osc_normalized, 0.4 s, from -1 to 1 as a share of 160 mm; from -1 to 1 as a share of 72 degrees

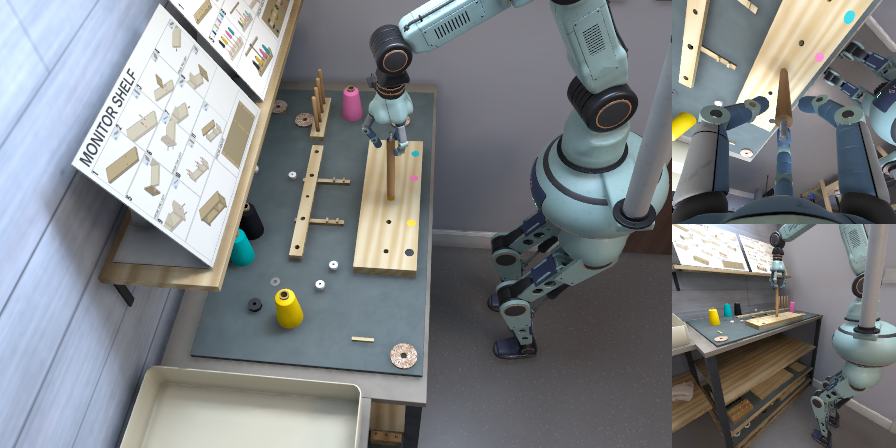R 462 109 1105, 0 1 -100, -100 3 0, 40, tips 0 -28 147, 24 14 147, -25 14 146. Base. Camera 463 1076 2053, 9 -61 -79, -100 -6 -8

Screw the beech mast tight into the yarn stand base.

[0.000, 0.000, 0.000, -0.001, 0.001, 0.015, 0.49, 0.000, 0.041, 0.000, -0.034, -0.019, 0.000, 0.033, -0.022, 0.000, 0.000, 0.000, 0.000]
